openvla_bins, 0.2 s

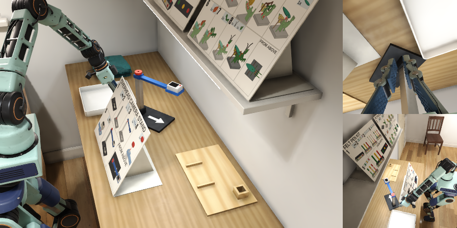R -235 -74 1698, 41 73 55, -14 -54 83, 16. Base. Camera 1788, 0 -81 -58

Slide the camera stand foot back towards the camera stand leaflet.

136 146 142 135 144 142 29 128 128 128
